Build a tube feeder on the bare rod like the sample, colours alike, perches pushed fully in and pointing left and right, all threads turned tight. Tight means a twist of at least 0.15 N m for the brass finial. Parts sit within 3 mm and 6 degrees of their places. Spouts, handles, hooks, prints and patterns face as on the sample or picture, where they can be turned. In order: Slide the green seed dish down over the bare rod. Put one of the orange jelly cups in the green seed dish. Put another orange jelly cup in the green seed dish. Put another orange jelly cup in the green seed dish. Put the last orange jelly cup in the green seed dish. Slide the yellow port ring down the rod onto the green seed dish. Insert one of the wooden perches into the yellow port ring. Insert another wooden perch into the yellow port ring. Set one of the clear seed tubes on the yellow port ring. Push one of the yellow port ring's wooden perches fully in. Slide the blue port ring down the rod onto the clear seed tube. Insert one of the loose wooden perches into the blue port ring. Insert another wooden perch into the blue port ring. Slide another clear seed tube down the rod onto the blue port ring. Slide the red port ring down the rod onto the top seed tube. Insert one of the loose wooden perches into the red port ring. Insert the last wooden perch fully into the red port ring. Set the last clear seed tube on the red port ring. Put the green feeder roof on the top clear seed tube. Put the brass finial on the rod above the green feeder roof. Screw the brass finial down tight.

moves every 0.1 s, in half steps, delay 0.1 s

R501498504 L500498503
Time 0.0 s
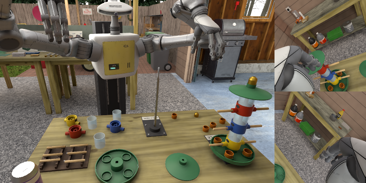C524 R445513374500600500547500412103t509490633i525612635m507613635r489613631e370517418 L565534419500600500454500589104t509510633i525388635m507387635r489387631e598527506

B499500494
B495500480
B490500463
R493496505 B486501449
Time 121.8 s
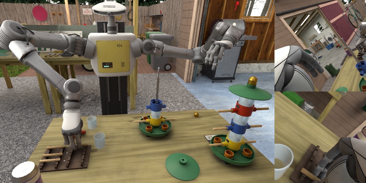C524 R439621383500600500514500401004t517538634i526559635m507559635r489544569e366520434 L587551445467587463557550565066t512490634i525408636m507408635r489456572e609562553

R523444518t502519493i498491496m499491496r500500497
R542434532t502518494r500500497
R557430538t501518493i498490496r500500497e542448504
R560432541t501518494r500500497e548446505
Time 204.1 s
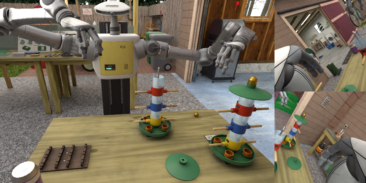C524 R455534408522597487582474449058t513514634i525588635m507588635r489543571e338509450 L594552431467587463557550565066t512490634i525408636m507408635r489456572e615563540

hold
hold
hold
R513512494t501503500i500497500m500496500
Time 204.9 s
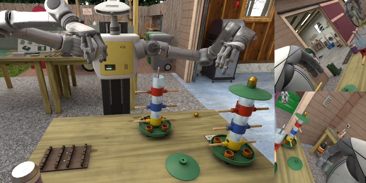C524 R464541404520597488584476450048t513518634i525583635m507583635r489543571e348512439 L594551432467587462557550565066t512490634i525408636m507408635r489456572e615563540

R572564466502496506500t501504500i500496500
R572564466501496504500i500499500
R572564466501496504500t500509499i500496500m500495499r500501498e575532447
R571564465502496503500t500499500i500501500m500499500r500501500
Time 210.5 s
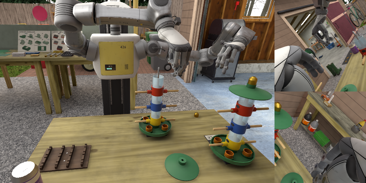C524 R533540392500600500544499410000t518546633i526556636m506552634r489544566e431496428 L594551432467587463557550565066t512490634i525408636m507408635r489456572e615563540

R472472568501508502500
R471490570r500501500e481474511
R469500571e479478508
R470502572e480482507
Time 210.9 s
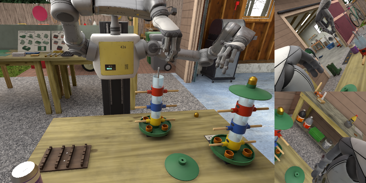C524 R528535406500600499539499408000t518546634i526556635m506553634r489545564e426489430 L594551431467587463557550565066t512490634i525408636m507408635r489456572e615563539

R471504570t500502499m501500500r500500501e483484507
R476510556
R485518535
R493520517503500500500
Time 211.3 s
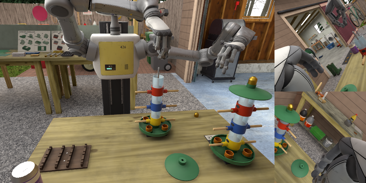C524 R522538419500600499539499408000t518546633i526556635m507553634r489545565e422487431 L594551432467587462557550565066t512490634i525408636m507408635r489456572e615563539

R496512508
R497502502
hold
hold
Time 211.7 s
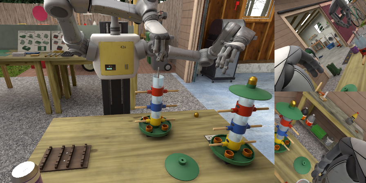C524 R522539420500600500539500408000t518546633i526556635m507553634r489545565e422487431 L594551432467587463557550565066t512490634i525408636m507408635r489456572e615563539

R474494498
R455492492500498500500
R457502474500494500500t499495500i500504500m500506501r500499502
R473522455500488500500t497485501i500514501m501517501r500499504
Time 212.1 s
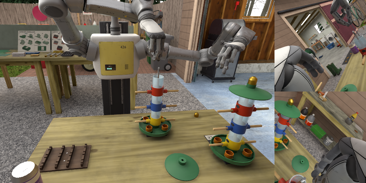C524 R516539417500600500541500409000t518545633i526557635m507554634r489545566e415488429 L593551432467587462557550565066t512490634i525408636m507408635r489456572e615563539

R501544438500482500500t496478501i502521501m501525502r500499505
R521556429500480500500t497482500i500517500m500519500r500499504
R530562428500478500500t499491500e514556471
R528562429499476498500r500500501
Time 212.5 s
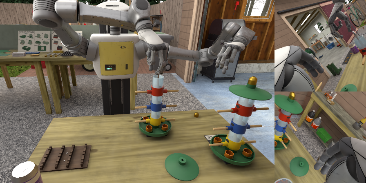C524 R519550402499600501554501416038t514523634i526578636m507578635r490543571e414499423 L594552431467587463557550565066t512490634i525408636m507408635r489456572e615563540

R526560430499476498500
R527562427499478498500
R531564429499478498500
R529568433499478498500
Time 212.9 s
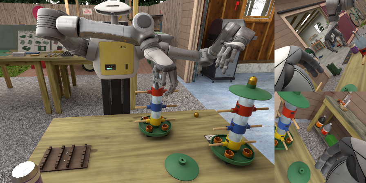C524 R525564387499600501568501427039t514523634i526578636m507579635r490543571e419513418 L594551431467587462557550565066t512490634i525408636m507408635r489456572e615563540

R529570440498478497500e534560489
R529574448498478497500
R529578455499476498500
R530582459499476498500
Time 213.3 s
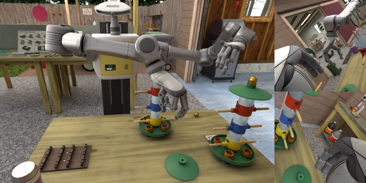C524 R532581374499600501580501440039t514523634i526578636m507579635r490543571e426526416 L594551432467587462557550565066t512490634i525408636m507408635r489456572e615563540

R532586465499478498500
R532588473499478498500
R530590476496478498500e556570514
R529588479496478498500e565568523 Le500504493
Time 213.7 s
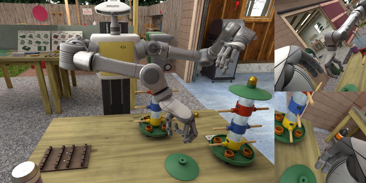C524 R539600367499600501589501454039t514523634i526578636m507579635r490543571e437541417 L594551431467587463557550565066t512490634i525408636m507408635r489456572e615563540

R523572484499482498500e564558525
R516550491499488498500e555544522
R508524497
hold
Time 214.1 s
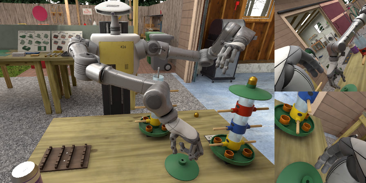C524 R543613364500600500593500463039t514523634i526578636m507579635r490543571e446550421 L594551431467587463557550565066t512490634i525408636m507408635r489456572e615563540

hold
R498496504500500500500
hold
hold
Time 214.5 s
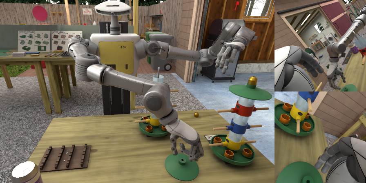C524 R543612364500600500593500463039t514523634i526578636m507579635r490543571e446550421 L594551432467587463557550565066t512490634i525408636m507408635r489456572e615563539

hold
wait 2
R496496505
hold
hold
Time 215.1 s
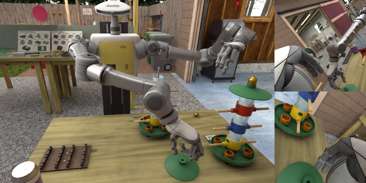C524 R543612364500600500593500463039t514523634i526578636m507579635r490543571e446550421 L594551432467587463557550565066t512490634i525408636m507408635r489456572e615563539

hold
R497516507
R499536513
R498540511
R499532506t500503500i500498500m500499500
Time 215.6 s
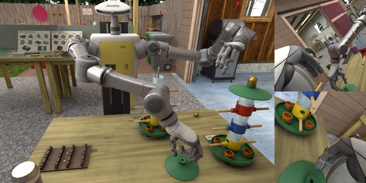C524 R543619366500600500593500463039t514523634i526578636m507579635r490543571e446553421 L594551431467587463557550565066t512490634i525408636m507408635r489456572e615563539

R497518502t501506500i500494500m500495500
R497508502
R495502503t501505500i500494500m500495500
Rt501504500i500494500m500495500
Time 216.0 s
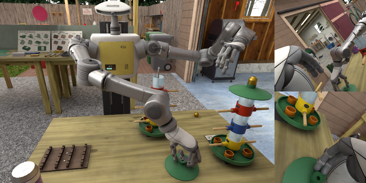C524 R543622366500600500593500463029t515528634i526573636m507574635r490543571e447555422 L594551432467587463557550565066t512490634i525408636m507408635r489456572e615563539

R497498502t501504500i500494500m500495500
Rt501504500i499494500m500495500
Rt500499500i499493499m500495500
Ri499492499m500495500
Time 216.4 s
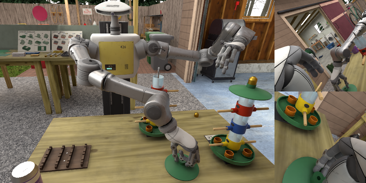C524 R543621366500600500593500463021t515530635i526567636m507568635r490543571e447555422 L594551432467587462557550565066t512490634i525408636m507408635r489456572e615563539

R495494503t501508498i499496499m500498499
R494470502500504500500t502519495i499495498m499497498r500500497
R493440500500512500500t503525493i499492497m499494497
R492412499500522500500t502518495i499491497m499494497r500500497e486442490
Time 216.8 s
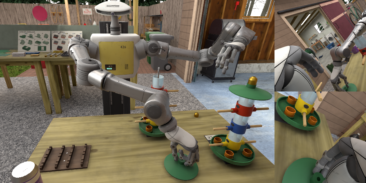C524 R543616365500600500591500459018t516533634i526567636m506568635r490543569e444552420 L594551431467587463557550565066t512490634i525408636m507408635r489456572e615563539

R492402499500526500500t501517495i498489496m500492497r500500497e489434491
R493434500500518500500t501518494i497487495m500491496r500500497
Rt502521493m500491496r500500497
Rt502522492i497486495m500491496r500501497
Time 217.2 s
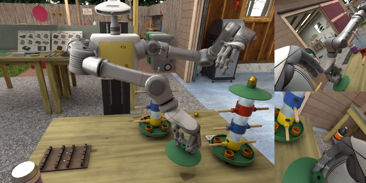C524 R542602365500600500585500447017t516533634i527566636m506567635r490543566e442542419 L594551432467587462557550565066t512490634i525408636m507408635r489456572e615563539

Rt502522492r500501497
Rt502522492r500501497
Rt502522493
R494472502500508500500t501522493r500501498
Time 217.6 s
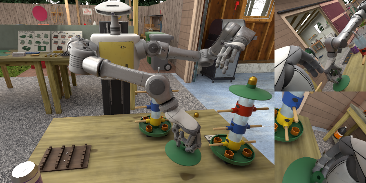C524 R542603365500600500585500448017t516533634i527566636m507567635r489545562e442542419 L594551431467587463557550565066t512490634i525408636m507408635r489456572e615563539

R493430500500522500500t501522493
R490402502500530500500t501522492r499502499
R488396511500532500500t501522492e500432507
R485398520500534500500t501522492e497428510
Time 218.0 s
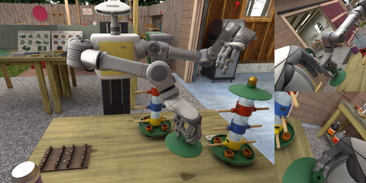C524 R540585365500600500573500432017t516533634i527566636m507567635r489547560e440530419 L594551432467587463557550565066t512490634i525408636m507408635r489456572e615563539

R485402530500534500500t501522492e494432512
R483406539500534500500t501522493e498434514
R482410547500534500500t501522493e500434517
R482412554500532500500t501522492e502436520
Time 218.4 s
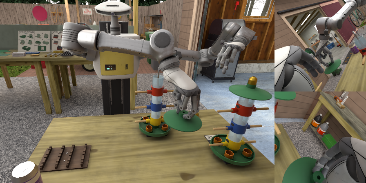C524 R538567371501600500555500417017t516533634i527566636m507567635r489547560e437514422 L594551431467587463557550565066t512490634i525408636m507408635r489456572e615563539

R482414562501532502500t501522492e501436526
R481416567501532502500t501522492
R481414567501534502500t501522492
R478420567501532502500t501522493
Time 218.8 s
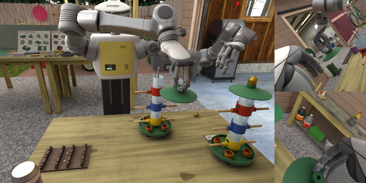C524 R534549384501600500533499406017t516533634i527566636m507567635r489547560e436500427 L594551432467587463557550565066t512490634i525408636m507408635r489456572e615563539

R478430567501528502500t501522493
R477450568501520502500t501522493e501454529
R474474570501510502500t501522492e489464520
R470490572t501522492e484474512
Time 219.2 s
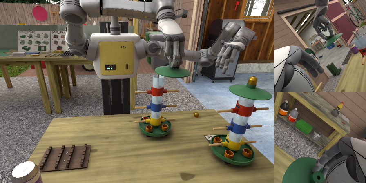C524 R530536399501600499515499401017t516533634i527566636m507567635r489547560e434489433 L594551432467587463557550565066t512490634i525408636m507408635r489456572e615563539

R469498571t501522492
R469502571t501522493
R472504571t501522493
R477508558t501522493
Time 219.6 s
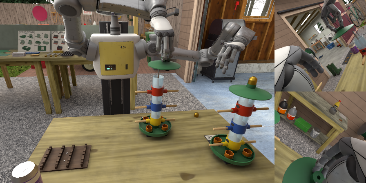C524 R524536414501600499514499401017t516533634i527566636m507567635r489547560e429485434 L594551431467587463557550565066t512490634i525408636m507408635r489456572e615563539

R485518535t501522493
R492520516t501522493
R496512505t501522493
R498502504503500500500t501522492
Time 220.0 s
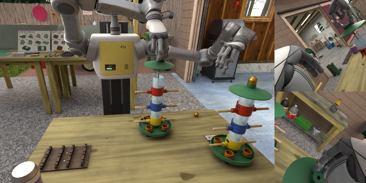C524 R522539420500600499515499401017t516533634i527566636m507567635r489547560e428485434 L594551431467587463557550565066t512490634i525408636m507408635r489456572e615563539

Rt501522492
Rt501522492
R497498502499500498500t500522493
R495500503495500496500t500522493
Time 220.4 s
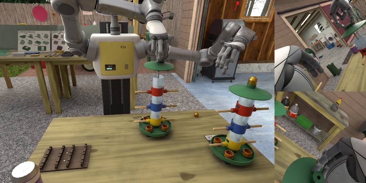C524 R522540420500600500515500401017t516533634i527566636m507567635r489547560e428485434 L594551432467587462557550565066t512490634i525408636m507408635r489456572e615563539

R495506503495500496500t500522493
R497510502t500522493
R497518502t500522492e503504498
R497522502t500522492i496486495m500492497
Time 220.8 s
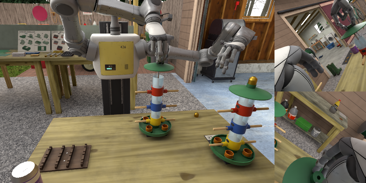C524 R522542420502600498515497401017t516533634i527566636m507567635r489547560e427485433 L594551432467587463557550565066t512490634i525408636m507408635r489456572e615563539

R497526502t500522493
R497526502t500522493i497485495
R497528502t500522493
R497528502t500522493
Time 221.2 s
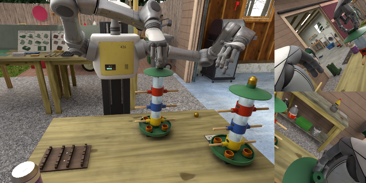C524 R522548420502600498515497401017t516534634i526567636m507567635r489547560e428488432 L594551431467587463557550565066t512490634i525408636m507408635r489456572e615563539

R498520501t500522493
R497508502t500522493
Rt500522492
Rt500522493
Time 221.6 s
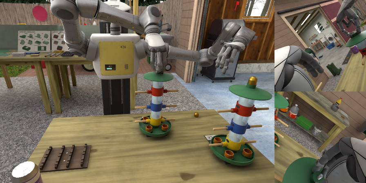C524 R522551420502600498515497401017t516534634i527566636m507567635r489547560e428489431 L594551432467587462557550565066t512490634i525408636m507408635r489456572e615563539

Rt500522493
Rt500511497i498492498m500496499 L496508505502498499500t501497500i500503500m500503500
Rt500500499i500500501m500499500 L494526512505496497500t501493500i500507500m500507500e499498520
Rt500499500i500501500m500501500 L489550520511492492500t502491500i500510500m500510500e498498536
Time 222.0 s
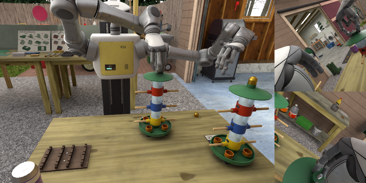C524 R522551420502600498515497401018t516532634i527567637m507567635r489547560e428489431 L593554433468588464557548567059t512487634i525411636m507411635r489456572e615563542

R497500502 L485576528516488488500t502490500i500510500m500511500e495504545
Rt500499500i500501499m500501500 L483590532519486489500t500497500i500501500m500501500e493508549
Rm500501500 L483594532519486489500t501489499i500505499m499504499r500500498e493502549
R498490501t499496500i499505500m500505500 L483594532521486488500t500501500i500503500m500503500r500501500e494498543
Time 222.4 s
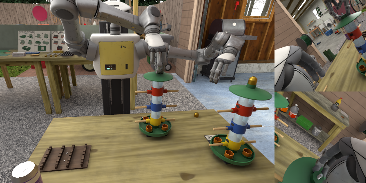C524 R522551420502600498515498401022t515531634i527569636m507569635r489547560e428489431 L591576440480595475552532579039t514475634i525421635m507420635r489456571e614564552

R498478501t499493500i499510499m500511500r500498505 L481596533521484488500t500498500r500500501
R488462501i499510499m500510500r500499505 L483596532520484486500t500494499i500503500m500503500r500500499
R470450499i499505500m500504501r500499506 L483594532520486486500t500500501i500501500m500501500r500499500
R449446494499498498500i499500500r501499506 L483592532521486488500t500501500
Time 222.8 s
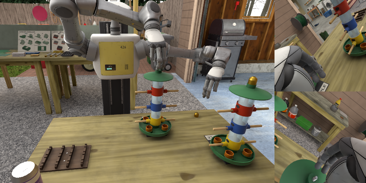C524 R518543420502600498515497401038t514524634i526579635m507579635r489545567e425486432 L588598447492599488545514588035t514474634i525423635m507423635r489456571e613563560

R429450489499496498500e428478502 L483594532519486489500i500499500m500499500r500500501
R420450488497490500500i500499500m500499500r500499503 L484582526516488488500t500501500
R420450488496480498500r500499502 L486562522513490491500
R423450488493472497500 L493538515508494494500
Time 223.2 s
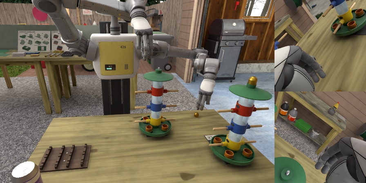C524 R501532417505600495526494404038t514524634i526578635m507578636r489543571e405483433 L586615453499600499538501593037t514476634i525423635m507422635r489456571e612565562

R423450488492468496500
R423456488492466496500 L498500501
R423466488492466496500e390522511
R422478487492464496500e391530516
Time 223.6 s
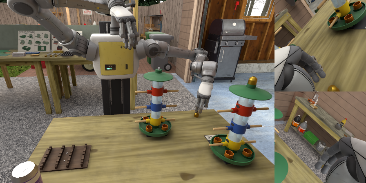C524 R487524415509599491546488412037t514524634i526578635m507578636r489543571e381487434 L586616453500600500537500593037t514476634i525423635m507422635r489456571e612565562

R422492487492464496500e392542517
R422508487492466496500e395550521
R422520487492466496500e398552528
R422530487492466496500
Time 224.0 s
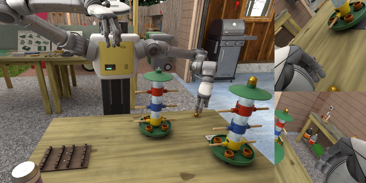C524 R471525411515598487568480429037t514524634i526578635m507578636r489543571e357496440 L586616453500600500537500593037t514476634i525423635m507422635r489456571e612565562

R421538485492466496500
R429536486494470495500
R445528492495476496500
R468516496496486498500
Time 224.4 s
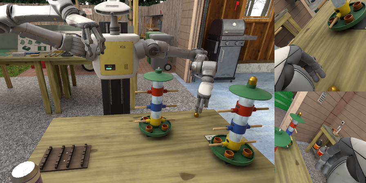C524 R457533409521597486581474447037t514524634i526578635m507578636r489543571e340507449 L586616453500600500537500593037t514476634i525423635m507422635r489456571e612565562

R487506499
hold
hold
R498498501
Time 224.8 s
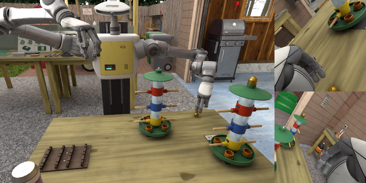C524 R455534408522597486582474449037t514524634i526578635m507578636r489543571e338508451 L586616453500600500537500593037t514476634i525423635m507422635r489456571e612565562

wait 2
R498500501 L500498503
R500500500500498500500
R498500501
hold
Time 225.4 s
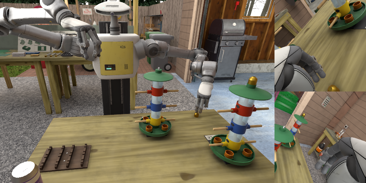C524 R455534408522597486582474449037t514524634i526578635m507578636r489543571e338508450 L586616453500600500537500593037t514476634i525423635m507422635r489456571e612565562

hold
L493516505
L489536505
L491540504
L497530502t500498500i500501500m500501500
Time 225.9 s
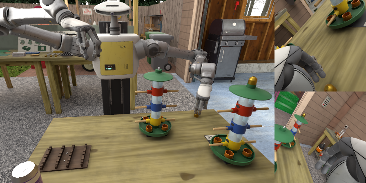C524 R455534408522597486582474449037t514524634i526578635m507578636r489543571e338508450 L585621454500600500537500593037t514476634i525423635m507422635r489456571e611569563

L498520501t501495500i500505500m500504500
L497512502t501495500m500504500
Lt501496500i500505500m500504500
Lt501496500i500505500m500504500
